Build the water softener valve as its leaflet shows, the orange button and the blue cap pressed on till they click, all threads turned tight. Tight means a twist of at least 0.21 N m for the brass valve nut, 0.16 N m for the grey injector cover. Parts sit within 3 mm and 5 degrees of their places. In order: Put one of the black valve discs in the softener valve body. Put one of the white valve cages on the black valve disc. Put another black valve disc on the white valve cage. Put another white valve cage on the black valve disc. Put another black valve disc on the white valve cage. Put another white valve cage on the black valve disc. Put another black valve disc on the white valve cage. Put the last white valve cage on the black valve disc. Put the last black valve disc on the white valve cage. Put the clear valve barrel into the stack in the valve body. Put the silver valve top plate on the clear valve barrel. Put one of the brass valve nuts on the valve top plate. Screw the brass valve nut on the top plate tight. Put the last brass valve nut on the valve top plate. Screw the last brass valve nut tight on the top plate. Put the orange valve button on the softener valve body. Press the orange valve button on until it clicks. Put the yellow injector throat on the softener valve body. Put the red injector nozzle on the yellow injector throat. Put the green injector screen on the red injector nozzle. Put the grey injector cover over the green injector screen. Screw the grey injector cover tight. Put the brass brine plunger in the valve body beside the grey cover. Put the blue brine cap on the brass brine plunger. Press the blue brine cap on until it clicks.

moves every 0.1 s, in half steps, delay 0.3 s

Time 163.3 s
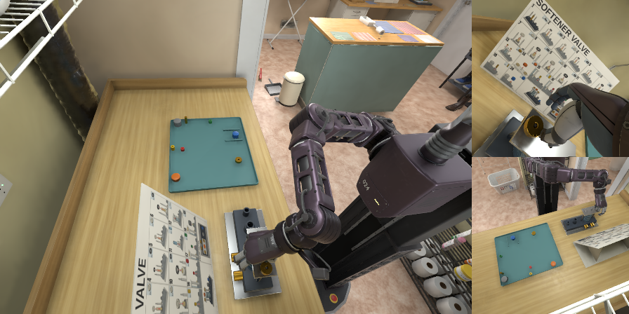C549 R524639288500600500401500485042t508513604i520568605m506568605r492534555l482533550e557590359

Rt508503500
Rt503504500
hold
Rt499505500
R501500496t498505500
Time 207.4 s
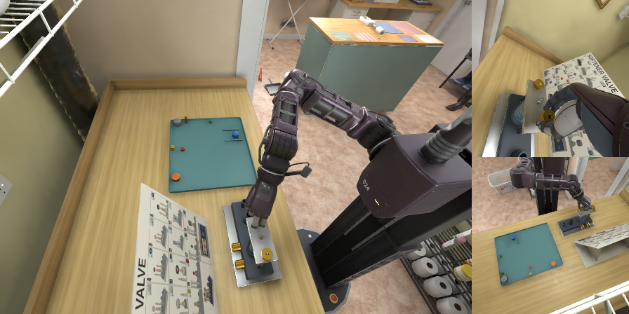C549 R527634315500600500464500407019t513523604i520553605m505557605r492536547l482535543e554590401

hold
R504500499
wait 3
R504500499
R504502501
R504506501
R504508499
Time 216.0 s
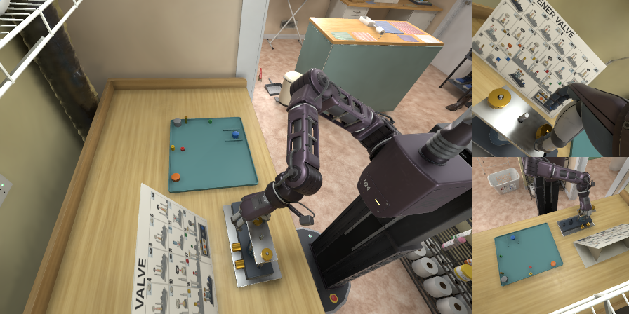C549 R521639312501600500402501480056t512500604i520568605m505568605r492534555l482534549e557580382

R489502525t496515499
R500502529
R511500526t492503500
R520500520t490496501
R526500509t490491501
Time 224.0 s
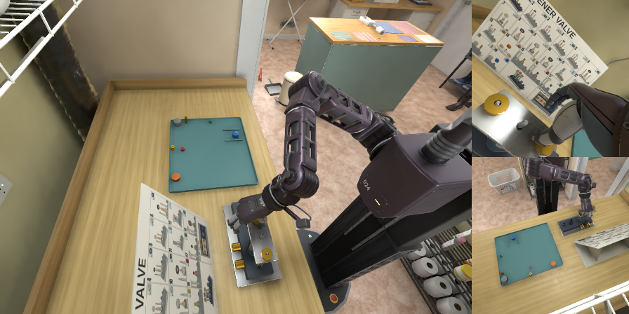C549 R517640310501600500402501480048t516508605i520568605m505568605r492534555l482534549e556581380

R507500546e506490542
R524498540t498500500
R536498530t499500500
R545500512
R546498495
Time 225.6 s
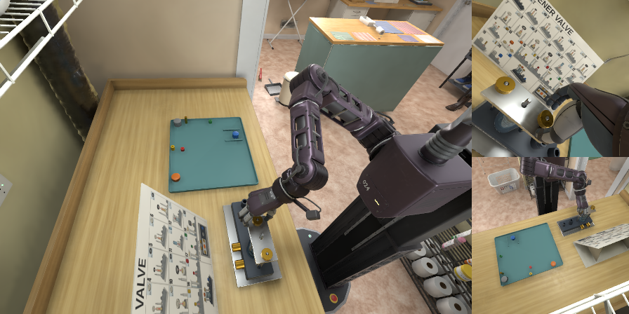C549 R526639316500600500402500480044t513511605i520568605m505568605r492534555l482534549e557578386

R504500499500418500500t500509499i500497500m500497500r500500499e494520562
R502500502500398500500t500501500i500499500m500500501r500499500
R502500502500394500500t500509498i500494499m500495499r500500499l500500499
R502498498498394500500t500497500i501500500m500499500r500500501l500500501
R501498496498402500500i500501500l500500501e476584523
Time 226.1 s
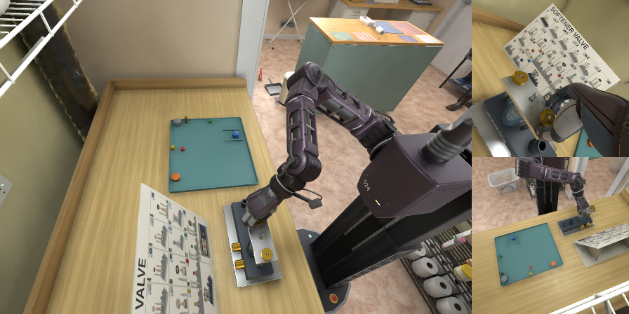C549 R527640316500600501422501437033t513518604i520563605m505564605r492534555l482533550e556582396

R501500496498434500500
Rm500501500
R504498499500494500500l500500499
R504498499t500504500i500496500m500495500
Rt500505500i500495500m500495500
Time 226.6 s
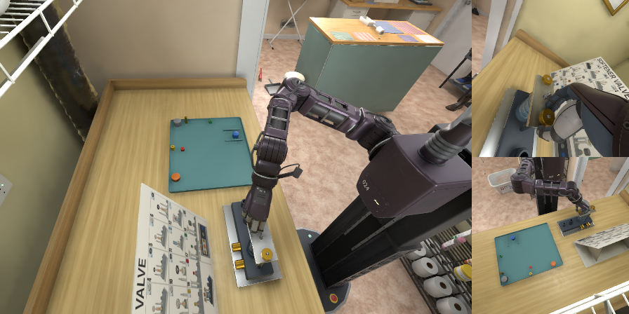C549 R527640316500600500478500402035t513515604i520563605m505563605r492534556l482533551e552597402

hold
Rt500504500i500495500m500495500
Rt500503500i500495500m500495500
Rt500501500i500495500m500495500
Rt500498500i500495500m500501500
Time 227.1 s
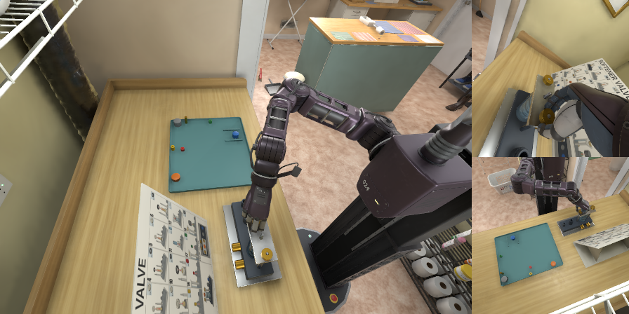C549 R527640316500600500478500402025t513520604i520558605m505557605r492534556l482533550e552597402

Rt500505499i500498499m500497499r500500499
Rt501519495i499493498m500492497r500500498l500500499
Rt502524492i498490496m499488495r500500497l501500498
Ri498489496
Ri498488496m499488495r500500498l501500498
Rt501521493r500500498l500500498
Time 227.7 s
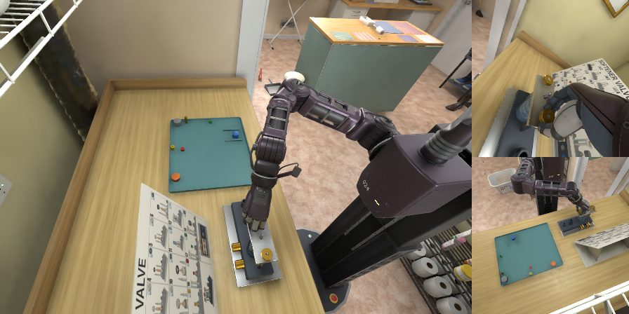C549 R527640316500600500478500402019t513522604i520554605m505555605r492534554l482533549e552597402

Rr500500498
Rr500500498l500500498
hold
R502498498500512500500r500500498l500501498
R502498498500526500500
R502498498500534502500t501523492m500488495r500500498l500501498
R504498497500536502500t501522493r500501498
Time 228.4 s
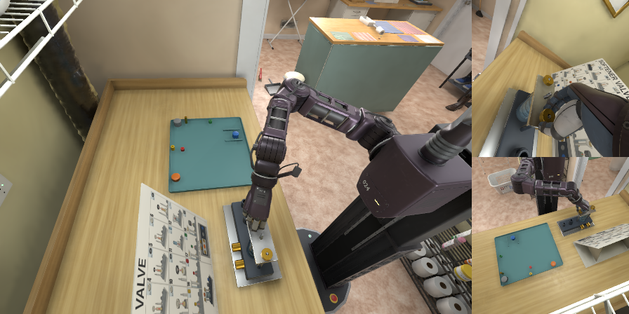C549 R527640316500600500476500403019t513522604i520553605m504554605r492534550l482533545e552597402

R504498497500536500500i499489497l500501499
R502498498500536500500
R502498498500536500500
R504498497500536500500t503522492i498491496r499501499e506474487
R502498498500534500500
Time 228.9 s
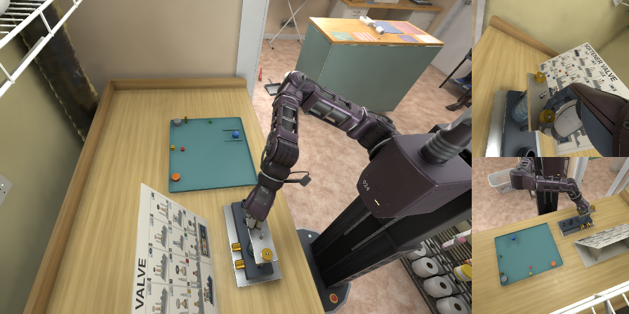C549 R527640316500600500447500415019t511522604i520552605m504555605r492535548l482535543e554591401

R502498498500534500500
R502498500500536500500
R502498498500536500500
R502498498502536500500e505480475
R502498498502536500500t506525491i498489497m500486494r500501500
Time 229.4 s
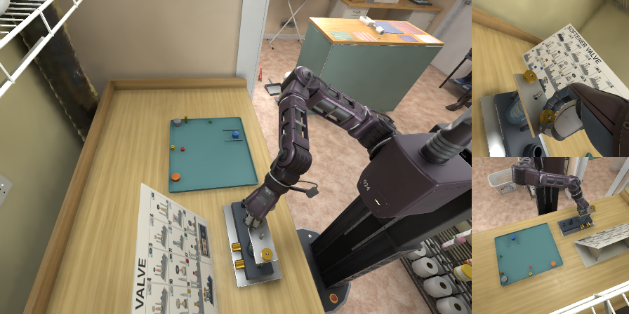C549 R527640315500600499423500436019t511522604i520553605m504555605r491535547l482535543e555586397

R502498500500536500500t506528489i498488496m500485493
R502498500500534500500t507531487i498487495m500483492
R502498500500536502500
R502498500500536500500e512474465
R504498499500536500500t508531487e517466462
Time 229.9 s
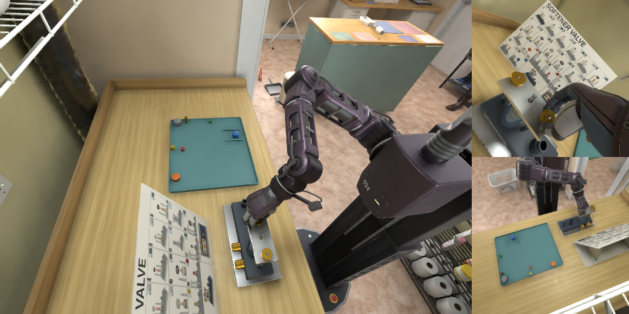C549 R527640315500600500407500463018t510523604i520552605m505555605r491536547l482535543e556582391

R504498499500534500500
R502498500500526500500
R502498500500518500500
R502498500502514500500t510531486
R502498500502512500500e507488484
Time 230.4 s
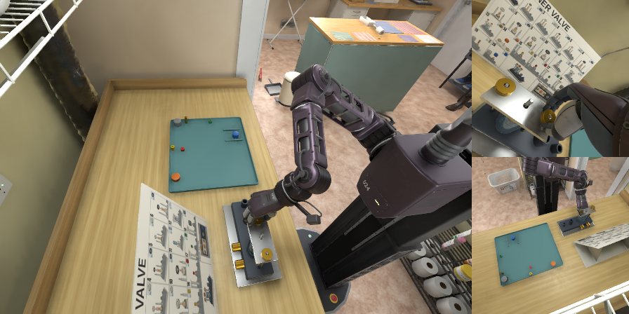C549 R527640315500600500400500491018t509523604i520551604m507555605r491536547l482535543e558577383

R502498500500512502500
R502498502500512502500t511531486m497481491e509486486
R502498502500512500500
R502498502500512500500e509488486
R502498502500514500500
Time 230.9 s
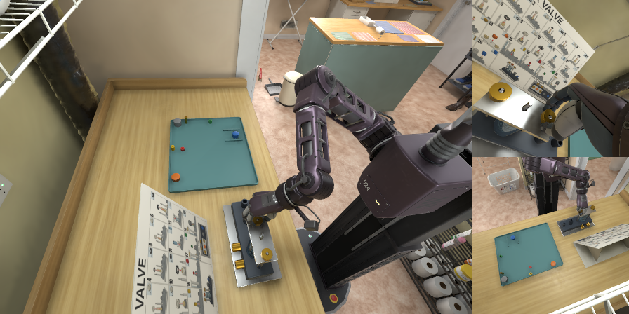C549 R527640315500600500400500502017t510523604i520551604m506556605r491536547l482535543e559575379

R502498500500514500500i497487495m504484492e509490484
R502498498500512500500
R502498498500514500500e511488484
R502498498500520500500e515484473
R501498496500530500500e521480463
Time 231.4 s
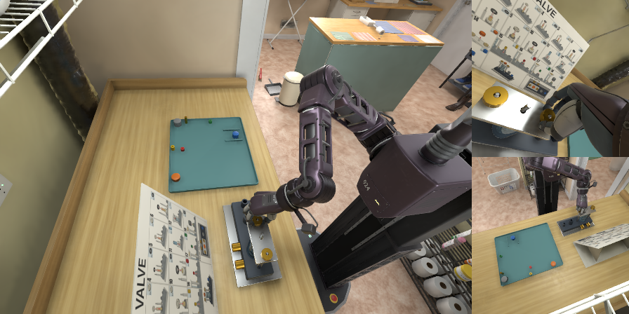C549 R527640316500600500401500513018t513523604i521553605m504555605r491536547l482535543e561573376

R501498496500534500500
R501498496500536500500
R502498498500528500500
R501498496500518500500
R501498496500514500500t512530487i497484494m497482491
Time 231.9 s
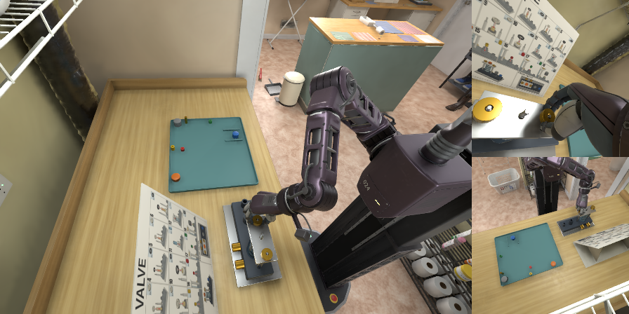C549 R527640316500600500407500536019t510523604i521554605m507555605r491536547l482535543e565570368

R501498496500512500500
R501498496500512500500
R501498496500512500500t514531486
R501498496500514500500
R501498496500514500500
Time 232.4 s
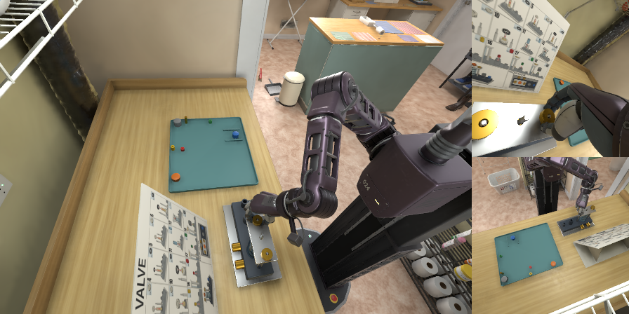C549 R526640316500600500412500548019t509523604i519554605m506555605r491536547l482535543e565571365

R501498496500514500500e509496484
R501498496500512500500
R501498496500512502500e511494484
R502500498500500500500t515531486
hold
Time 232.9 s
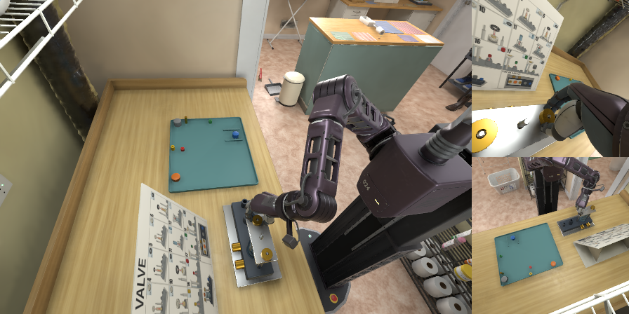C549 R526640316500600500418500557019t509523604i519554605m506555605r491536547l482535543e566571362

Rt516532485
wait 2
Rt514531486m499484493
Rt508515496i499492498m499492497
Rt500499500i500501500m499500500
Rt500498500i500502500m500502500
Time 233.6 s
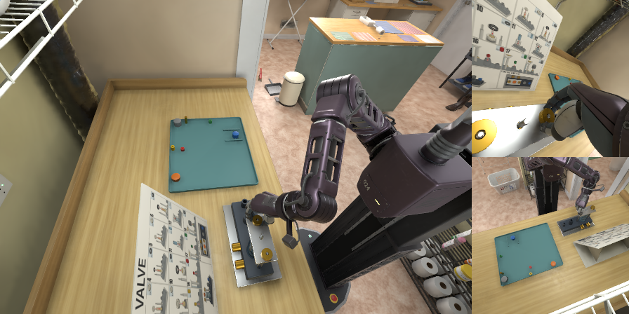C549 R527640316500600500418500557019t510523604i520554605m506554605r491536547l482535543e567570362

Rt501496500i500504500m500504500
Rt502492500i500510500m501510500r500499502l500500501
Rt503492500m500510500r500498503l501498503
Rt502496500i500506500m500506500r500498506l500498504
R502498500i500501500m500501500l500499502
Rl501499502
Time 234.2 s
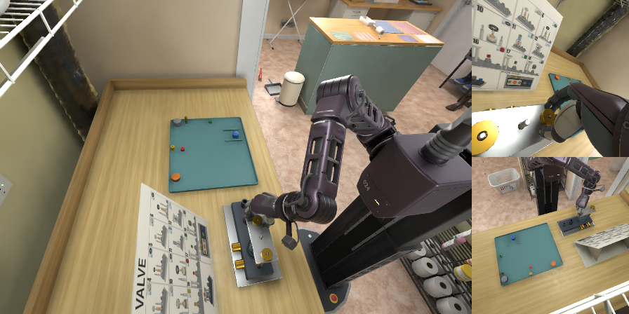C549 R526640315500600500418500557036t511515604i520563605m506563605r491535549l482535544e566570362

R502496500t501501500m500499500r500500502l501499502
R502484500r500500502
R502468500500496500500
R498462511500488500500l500500501
R489470529500478500500t500499500i500502500m500501500e508472541
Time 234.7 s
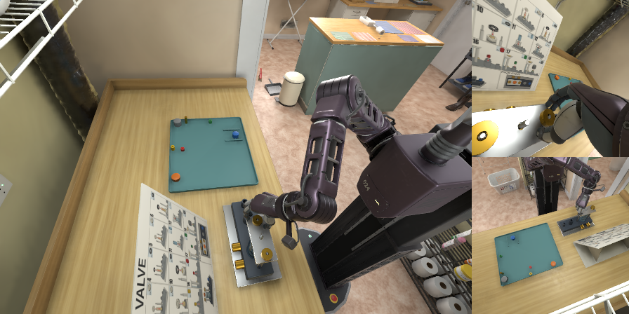C549 R526639315500600500418500557037t512514604i520564605m506564605r491534554l482532548e567570362

R481482547500468500500t500497500i500504500m500503500e506474560
R471496561500464500500l500501501e497486578
R461510573500466500500e485502589
R451522581500474500500e480512587
R443536583500490500500e477524572
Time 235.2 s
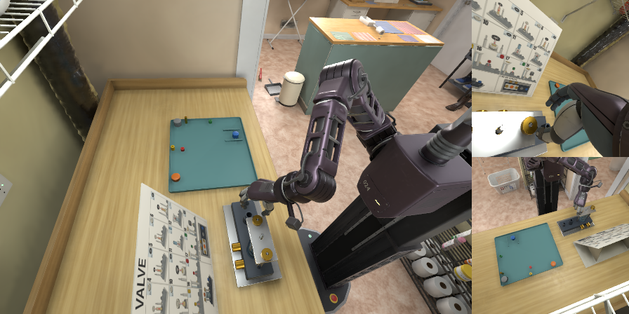C549 R522633324500600500408500538042t513512604i520567605m506567605r491534555l482532549e568564375

R438544579500510500500e470542555
R448538565500520502500e471546538
R460528547500522502500
R479514527502516502500
hold
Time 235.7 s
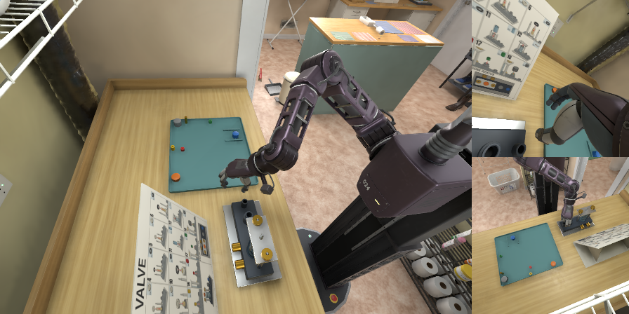C549 R508642345501600500406501535043t513511604i520568605m506567605r491534555l482533550e562572392

hold
R504498497
hold
B499496504
B498487515
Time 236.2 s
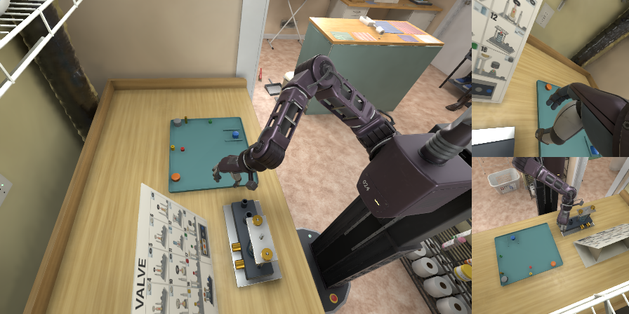C549 R505644348500600501409500541043t513511604i520568605m506567605r491534555l482533550e560574392

B497474530
B495462545
B494452556
B494446563
B494443566
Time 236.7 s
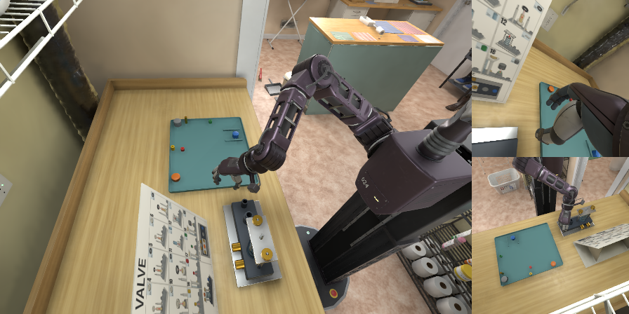C549 R505644346500600501406500534043t513511604i520568605m506567605r491534555l482533550e557574395

B494444566
B494448561
B495454554
B496464542
B497477527
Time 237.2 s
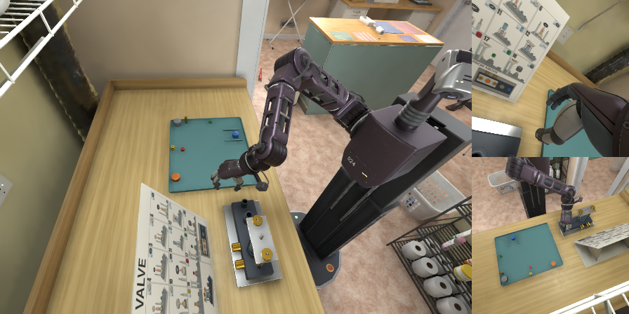C549 R506644342500600500401500511043t513511604i520568605m506567605r491534555l482533550e545574401

R505500493500500500500 B499490512
hold
hold
hold
hold
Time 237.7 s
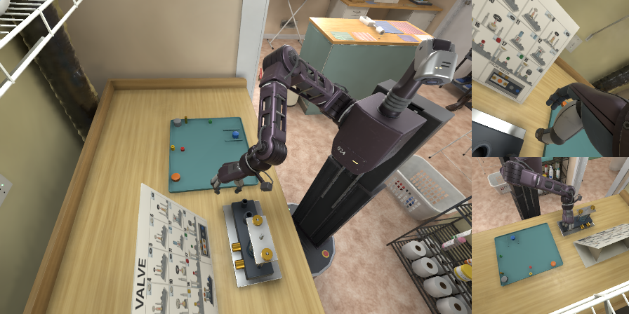C549 R506644340500600500400500502043t513511604i520568605m506567605r491534555l482533550e540574402

hold
hold
R504498497
hold
hold
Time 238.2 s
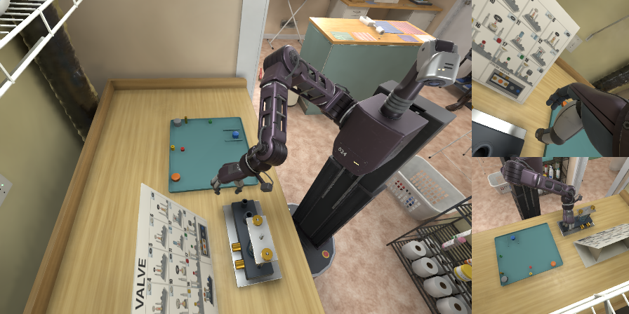C549 R506644340500600500400500502043t513511604i520568605m506567605r491534555l482533550e540574402

hold
R477502517500496500500
R448508535500492500500e474524542
R424518550500490500500e463544558
R413530556500490500500e458562565
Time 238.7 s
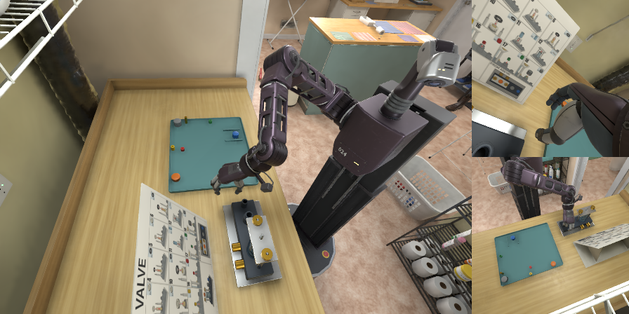C549 R504644341500600500400500501043t513511604i520568605m506567605r491534555l482533550e539575404

R410534559500490500500e461570563
R410536559500492502500e468570557
R413536558498494502500e475570548
R414538560498494502500
R416538559
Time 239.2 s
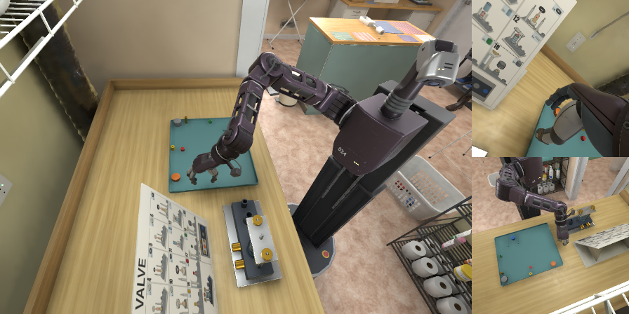C549 R482651355500600500400501492043t513511604i520568605m506567605r491534555l482533550e530590419

R420538559500498500500
R437532545500498500500
R459524530
R481512516
hold
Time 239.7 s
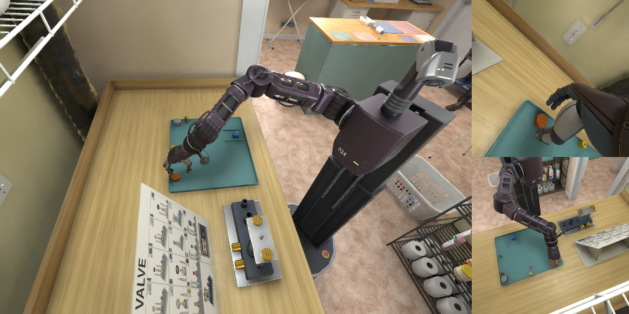C549 R461661370501600500401501489043t513511604i520568605m506567605r491534555l482533550e526603425

hold
hold
hold
hold
R504496497
hold
